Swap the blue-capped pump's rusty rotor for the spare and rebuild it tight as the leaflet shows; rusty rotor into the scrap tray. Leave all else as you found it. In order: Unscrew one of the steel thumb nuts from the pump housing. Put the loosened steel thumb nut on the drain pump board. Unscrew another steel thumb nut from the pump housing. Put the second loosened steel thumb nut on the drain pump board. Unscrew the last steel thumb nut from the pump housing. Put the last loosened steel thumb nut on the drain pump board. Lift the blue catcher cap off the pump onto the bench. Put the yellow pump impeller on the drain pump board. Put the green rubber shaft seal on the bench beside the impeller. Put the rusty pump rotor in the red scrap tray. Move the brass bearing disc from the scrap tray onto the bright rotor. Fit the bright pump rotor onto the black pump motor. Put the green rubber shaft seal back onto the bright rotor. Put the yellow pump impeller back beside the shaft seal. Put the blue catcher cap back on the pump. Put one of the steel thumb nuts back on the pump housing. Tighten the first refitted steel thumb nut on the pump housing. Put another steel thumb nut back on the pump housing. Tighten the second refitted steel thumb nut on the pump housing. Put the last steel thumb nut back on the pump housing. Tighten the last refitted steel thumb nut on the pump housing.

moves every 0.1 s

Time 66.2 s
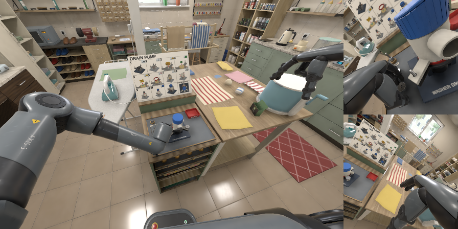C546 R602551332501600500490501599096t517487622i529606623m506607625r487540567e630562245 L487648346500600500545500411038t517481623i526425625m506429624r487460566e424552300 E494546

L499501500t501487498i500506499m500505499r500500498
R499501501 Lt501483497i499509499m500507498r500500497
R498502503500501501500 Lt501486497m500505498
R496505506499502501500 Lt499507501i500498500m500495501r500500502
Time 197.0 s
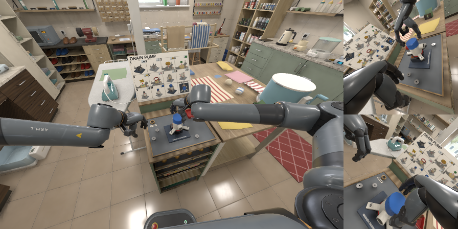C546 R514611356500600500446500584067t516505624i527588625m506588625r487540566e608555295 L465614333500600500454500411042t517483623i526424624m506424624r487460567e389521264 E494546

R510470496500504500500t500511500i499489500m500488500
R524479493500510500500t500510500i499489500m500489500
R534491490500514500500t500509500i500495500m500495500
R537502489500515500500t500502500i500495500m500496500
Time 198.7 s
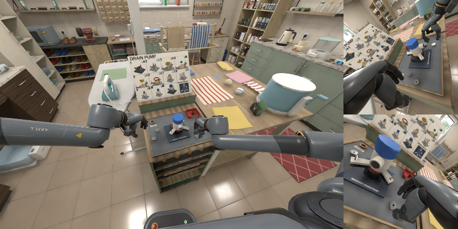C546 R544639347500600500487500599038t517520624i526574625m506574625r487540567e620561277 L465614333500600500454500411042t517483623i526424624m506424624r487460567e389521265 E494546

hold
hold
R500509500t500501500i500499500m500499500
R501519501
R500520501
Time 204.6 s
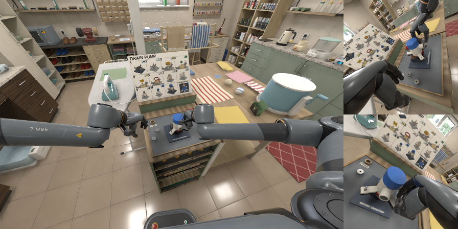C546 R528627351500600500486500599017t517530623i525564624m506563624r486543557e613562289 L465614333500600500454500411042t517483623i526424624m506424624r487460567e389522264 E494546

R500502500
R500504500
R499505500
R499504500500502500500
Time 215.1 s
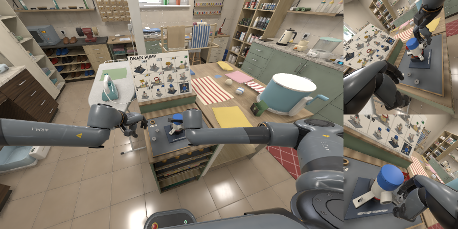C546 R528629348500600501529499596033t518524624i526576625m506571625r487540567e607570293 L465614333500600500454500411042t517483623i526424624m506424624r487460567e389522264 E494546

R513501487i499494499
R508501488i499492499m500500501
R506500509i499490499m500501501e503493500
R505499531i499491499
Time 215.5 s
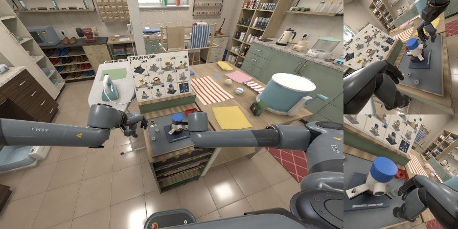C546 R533630347500600500529500596029t517524624i526570625m506569625r487540567e610568291 L465614333500600500454500411042t517483623i526424624m506424624r487460567e389522265 E494546

R496499526i500497499
R485500508i500502500
R481500502
R480499503i500503501
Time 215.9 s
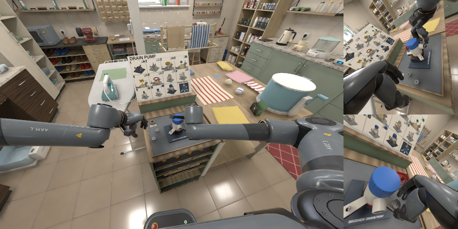C546 R528630353500600500529500596032t514521624i525568624m506570625r487540567e605569295 L465614333500600500454500411042t517483623i526424624m506424624r487460567e389522264 E494546

R484499493
R491500481t503504499i500501500
R503501482t501501500
R514501490e512492492
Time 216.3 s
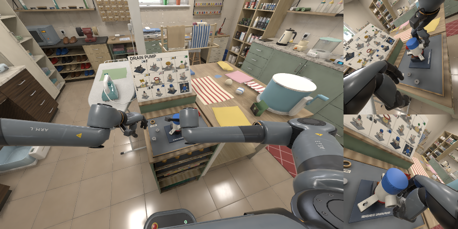C546 R525629349500600501529499596032t517524623i526570625m506576626r487540567e604571295 L465614333500600500454500411042t517483623i526424624m506424624r487460567e389522264 E494546

R518501492m500493498e514491490
R518501491m500493498
R513501487i499494499m500498499
R508500488i499491499
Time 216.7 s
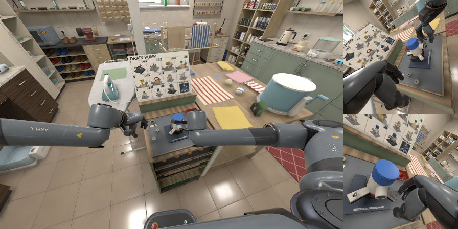C546 R531629346500600501529499596032t517524624i526576625m506569624r487540567e609568291 L465614333500600500454500411042t517483623i526424624m506424624r487460567e389522264 E494546

R507500509i499490499m500501501
R505500531i499491499
R495499526i500498499m500501500
R485500509i500502500
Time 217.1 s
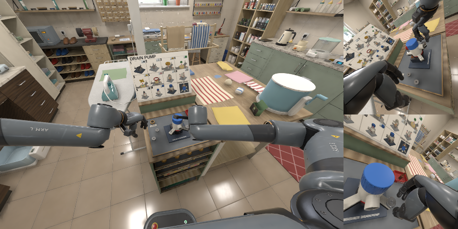C546 R533629353500600500529500596028t517524624i525566624m506570625r487540567e608568292 L465614333500600500454500411042t517483623i526424624m506424624r487460567e389522264 E494546

R480500503
R480499503i500503501e486503512
R484499492t503504499
R491500480t502505499i500501500
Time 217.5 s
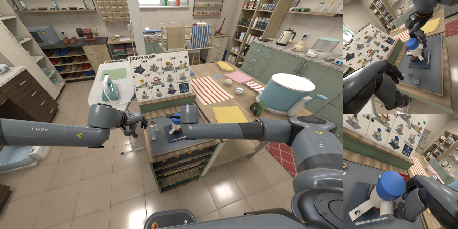C546 R525629353500600500529500596031t517523624i526570625m506570624r487540567e603570297 L465614333500600500454500411042t517483623i526424624m506424624r487460567e389522265 E494546

R503501482t500501500
R514501490
R519501492m500493499
R518501491m500493499
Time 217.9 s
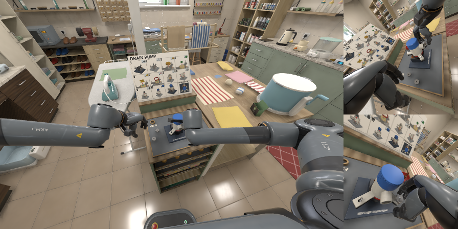C546 R528629348500600501529499596033t517524624i526576625m506571625r487540567e607569293 L465614333500600500454500411042t517483623i526424624m506424624r487460567e389522264 E494546

R513501487i499493500m500497500
R508500486i499491499m500501500
R507500498i499490499m500501500
R508500512i499491498m500501500
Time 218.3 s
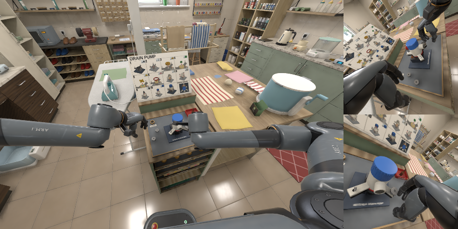C546 R533630345500600500529500596029t517523624i526569625m506570625r487540567e610568290 L465614333500600500454500411042t517483623i526424624m506424624r487460567e389522265 E494546

R506500513i500498499
Ri500502500
Ri500504501
hold
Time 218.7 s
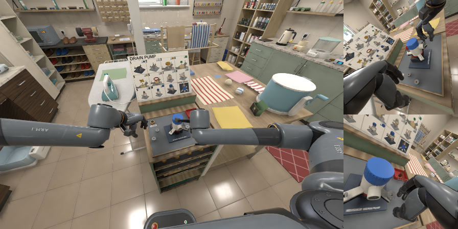C546 R534630348500600500529500596029t517524624i525568624m506570625r487540567e611567289 L465614333500600500454500411042t517483623i526424624m506424624r487460567e389522264 E494546

hold
hold
R499500511e496498505
R497500520e492499509
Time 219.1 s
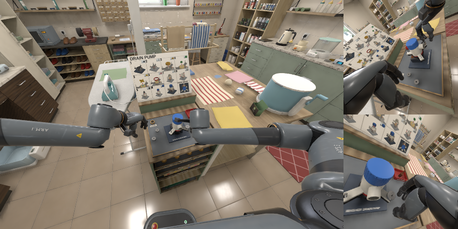C546 R534629350500600500529500596030t517524624i526570625m506570625r487540567e610567290 L465614333500600500454500411042t517483623i526424624m506424624r487460567e389522265 E494546

R490500514e490502510
R483500503
R480500502
R480499504
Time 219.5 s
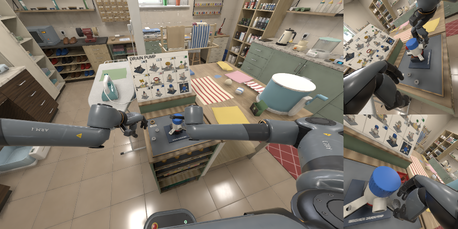C546 R529630353500600500529500596032t514521624i526570625m506570625r487540567e605569295 L465614333500600500454500411042t517483623i526424624m506424624r487460567e389522265 E494546

R483499493
R491500481t503504499
R503501482t501501500
R514500490
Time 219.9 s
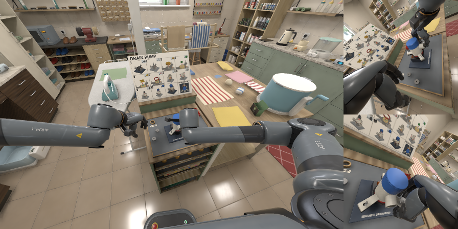C546 R525629348500600501529499596032t518524623i526570625m506576626r487540567e604571295 L465614333500600500454500411042t517483623i526424624m506424624r487460567e389522264 E494546

R518501492m500493498
R518501491m500493498e515491489
R514501487i499494499m500498500
R508500488i499492499
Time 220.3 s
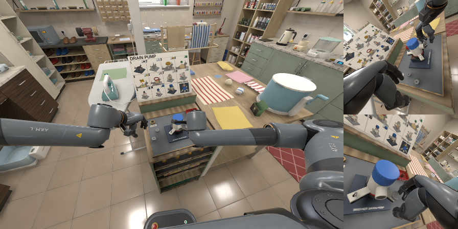C546 R532629345500600501529499596032t517523624i526576626m506569624r487540567e609568290 L465614333500600500454500411042t517483623i526424624m506424624r487460567e389522264 E494546

R506500510i499491499m500501501
R505500532i499493499m500501500
R495500526i500498499
R485500509i500502500
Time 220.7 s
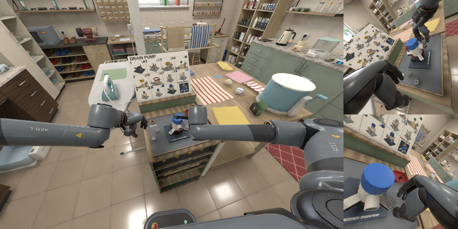C546 R533630353500600500529500596029t517523624i525567624m506570625r487540567e608568292 L465614333500600500454500411042t517483623i526424624m506424624r487460567e389522264 E494546

R480499502
R480499503e486503512
R483499493t504505499i500501500
R490500481t502505499
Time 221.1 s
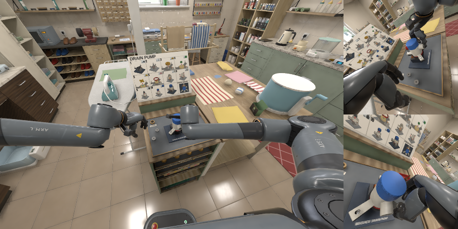C546 R525629353500600500529500596031t517523624i526570625m506570625r487540567e602570297 L465614333500600500454500411042t517483623i526424624m506424624r487460567e389522265 E494546

R504501482t500502499
R515501490
R518501492t499499500m500494498
R517500491m500494499
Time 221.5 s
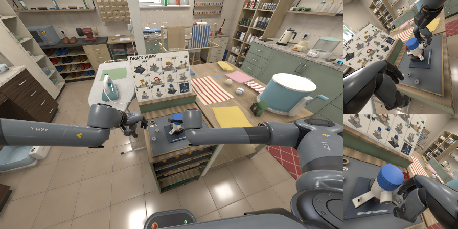C546 R528629348500600501529499596032t517525623i526575625m506571625r487540567e606569293 L465614333500600500454500411042t517483623i526424624m506424624r487460567e389522264 E494546

R513500487m500498500
R510501486i499491499
R508500499i499490499m500501500
R506499513i499492499
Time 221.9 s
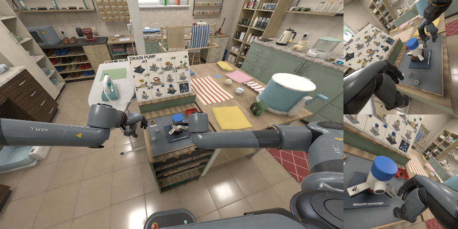C546 R533630345500600500529500596029t517524623i526569625m506569625r487540567e610568290 L465614333500600500454500411042t517483623i526424624m506424624r487460567e389522265 E494546

R495500517i500499500
R484501514500496500500i500502500e488502512
R483500509500476500500i500503500e502491501
R489499503500458500500t500502500i500498500m500497500e517479488
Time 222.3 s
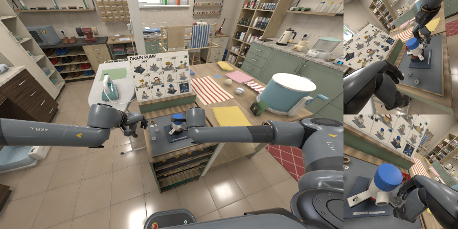C546 R529630350500600500515500599029t517524623i526569624m506570624r487540567e609567291 L465614333500600500454500411042t517483623i526424624m506424624r487460567e389522264 E494546

R496499500501467500500t500504500i500496500m500495500e515484488
hold
R501500500500498501500t500504500i500496500m500495500
Rt500503500i500496500m500495500
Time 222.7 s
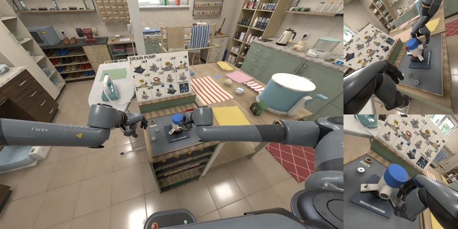C546 R527630351500600500486500599021t517528623i525565624m506565624r487540567e612563289 L465614333500600500454500411042t517483623i526424624m506424624r487460567e389522265 E494546

Rt500503500
Rt501505499i500499499m500499499r500500499
Rt502516496i500495498m500495497r500500497
Rt503525491i499489496m500489495
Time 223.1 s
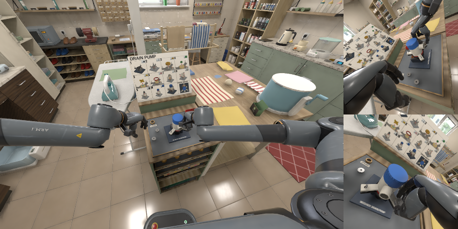C546 R528630351500600500486500599017t517530623i525564624m506563624r487540566e612563289 L465614333500600500454500411042t517483623i526424624m506424624r487460567e389522265 E494546

Rt503525491i499487496m500488495r500500497
Rt503525490i499486495m500487494r500500497
Rm500488495r500500497
Ri499486496r500500497
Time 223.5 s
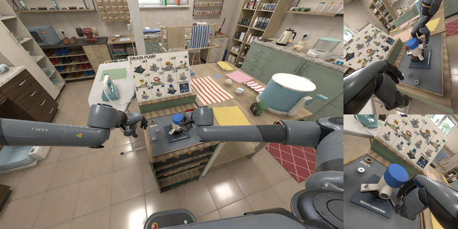C546 R528630351500600500486500599014t517531623i525563624m506561624r487540562e612563289 L465614333500600500454500411042t517483623i526424624m506424624r487460567e389522265 E494546

Rr500500497
hold
R500500500500503500500r500501497
R499500501500520500500
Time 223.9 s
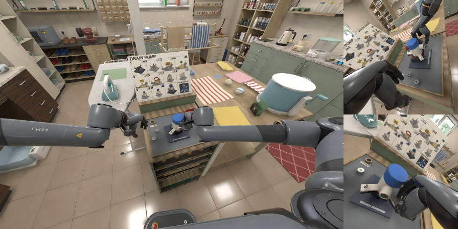C546 R528630351500600500488500599014t517531623i525563625m506561624r487541559e612563289 L465614333500600500454500411042t517483623i526424624m506424624r487460567e389522265 E494546

R499501501499539500500
R499501501499548500500t504524491i499488495m500489495r500501499e467524524
R500500500500545499500
R500500500500528499500t506523492i499489496r500501499
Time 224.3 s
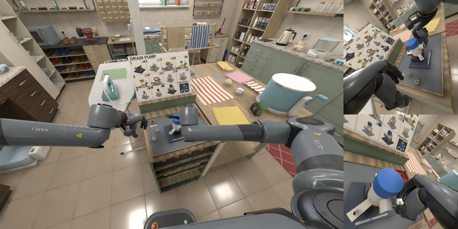C546 R527630351499600500547500588014t514531623i525562624m506562624r487542557e601572297 L465614333500600500454500411042t517483623i526424624m506424624r487460567e389522264 E494546

R500500499500511499500
Rt508525491m500487495
Ri499488496
Rt508525491
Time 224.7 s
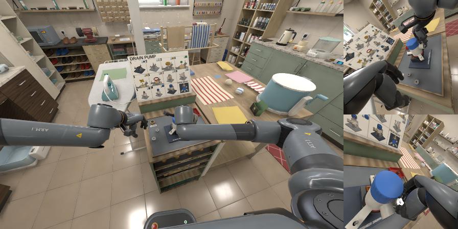C546 R527630351500600501555499583014t514531623i525562624m506562624r486543556e598574298 L465614333500600500454500411042t517483623i526424624m506424624r487460567e389522264 E494546

hold
Rt506518494i499491497m500491496
Rt502506499i500497499m500497499
Rt500499500i500501500m500501500
Rt500499500i500501500m500501500
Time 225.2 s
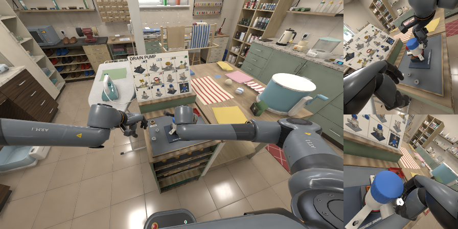C546 R527630351500600501555499583016t513530623i525563624m506563625r486543556e598574298 L465614333500600500454500411042t517483623i526424624m506424624r487460567e389522264 E494546

Rt500498500i500502500m500502500
Rt500498500i500502500m500502500
Rt500496500i500503500m500504500
R500500500i500503500
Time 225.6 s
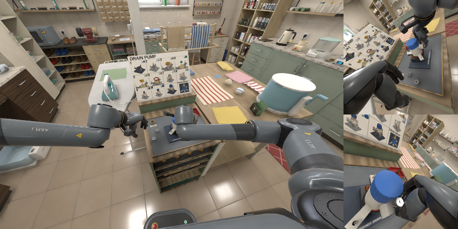C546 R527630351500600500556500583023t513527623i525567624m506567625r486543556e598574298 L465614333500600500454500411042t517483623i526424624m506424624r487460567e389522264 E494546

Rt500498500m500502500
Rt501499500i500501500m500501500r500499503
R500500500500497500500t502500500r500499505
R501500501500480500500t503500501r500500506
R501500501500461500500r500499506
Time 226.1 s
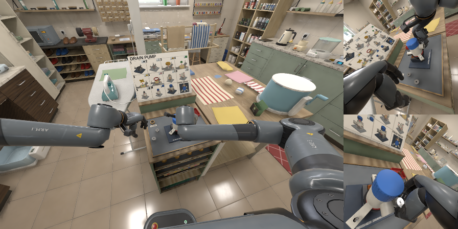C546 R527630351500600500545500589026t515525623i525568624m506568625r487542561e601572297 L465614333500600500454500411042t517483623i526424624m506424624r487460567e389522264 E494546

R501499500500452500500r500499505e534473478
R501499499500454501500t501503500i500498500m500497500r500499504
R501498499500471501500t501506500i500496500m500495500
Rm500495500
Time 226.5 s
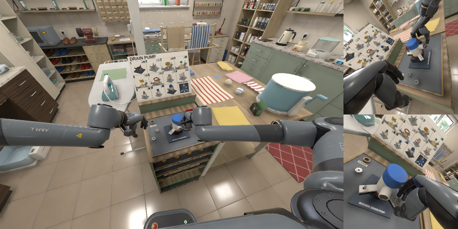C546 R527630351500600500487500599022t517527624i525567624m506566625r487541566e611563289 L465614333500600500454500411042t517483623i526424624m506424624r487460567e389522265 E494546

Rt500505500i500496500m500495500
Rt500502499i500501500m500499499
Rt501512497i500496499m500496498r500500499
Rt503523492i499491497m500492496r500500497
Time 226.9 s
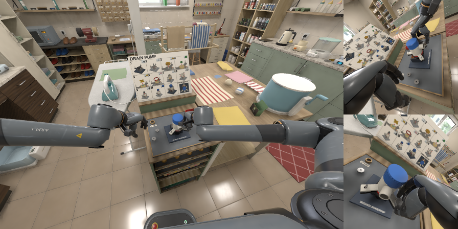C546 R528630351500600500486500599018t516529624i525565624m506562624r487541566e612563289 L465614333500600500454500411042t517483623i526424624m506424624r487460567e389522265 E494546

R500500501501499500500t504529489i499487496m500488495
R499500501501503500500i499487496r500500497
R499500501500520500500i499486495m500489495r500500497
R499500501499539500500e476518520
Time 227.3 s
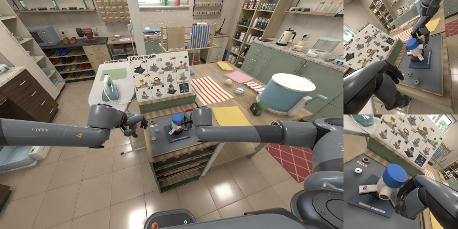C546 R527630351500600500498500600014t515531623i525563624m506561624r487541562e610565290 L465614333500600500454500411042t517483623i526424624m506424624r487460567e389522265 E494546

R499500501499548500500t506527489i499487496r500500497
R500500501500546499500i499488496m500488495r500500497
R500500500500529499500
R500500500500511499500t511526491i499490497r500501497
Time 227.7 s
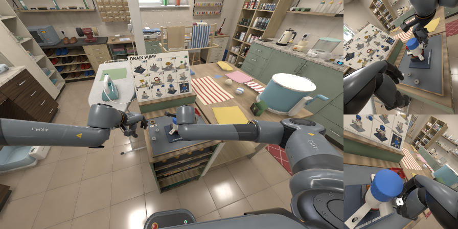C546 R528630351500600500554500584013t510532622i525562624m506561624r487541559e600574298 L465614333500600500454500411042t517483623i526424624m506424624r487460567e389522264 E494546

Rt512524492m500490496
Rt513523492
R499500501500501500500t513521493i499490497m500492497r500501499
Rt512520494i499491497m500494498
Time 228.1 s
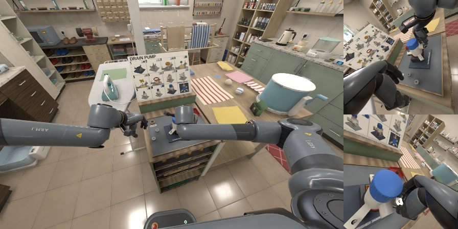C546 R528630351500600500555500584014t512532623i525563624m506560624r487542557e599574298 L465614333500600500454500411042t517483623i526424624m506424624r487460567e389522265 E494546

Rt509515496i499493498m500495498
Rt502505499i500497499m500498499
Rt499500500i500501500m500500499r500499500
Rt499499500m500501500
Rt500499500i500502500m500502500
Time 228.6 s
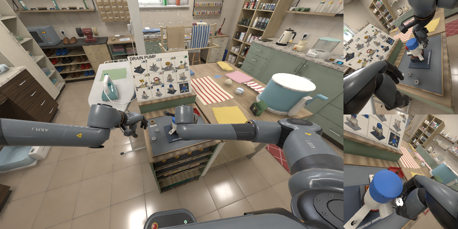C546 R528630351500600500555500583018t511529623i525565625m506562624r487542557e598574298 L465614333500600500454500411042t517483623i526424624m506424624r487460567e389522265 E494546

Rt501499499i500502500m500502500
Rt502494499i501506500m500506500r500500502
Rt504492500i501507500m500509500r500499505
Rt505493500i500504500m500510500r500499505
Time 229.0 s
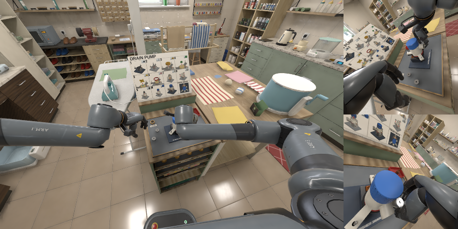C546 R527630351500600500556500583030t514523623i526571624m506569624r487541560e598574298 L465614333500600500454500411042t517483623i526424624m506424624r487460567e389522264 E494546

Rt504497501m500505501r500499506
R500498500t502498501i500502500m500503501r500500505 L501500500t500498500i500502500m500502500
R500489500t501493500i501508500m500507500r500500504 L503504504500499500500t500494500m500503500
R501480500500499500500t500488500i501513500m500512500r500500503 L505509510500497500500t500498500i500501500m500501500
